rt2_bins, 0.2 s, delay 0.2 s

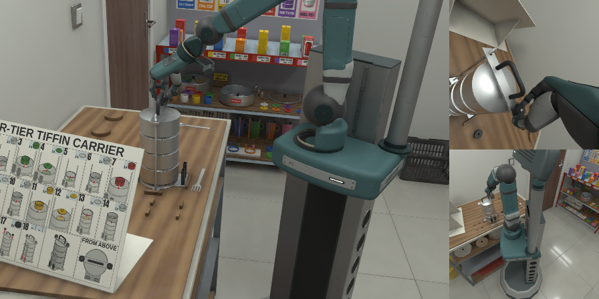R 238 -410 1147, -22 -24 -94, 74 -67 0, 12, tips 15 27 124, 15 67 126, 6 43 74. Base. Camera 1176 459 1620, -74 -51 -45, -59 80 6

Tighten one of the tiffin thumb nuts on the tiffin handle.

0 128 128 128 135 120 115 255 129 138 125 129 119 125 128 128 127 128 128 128
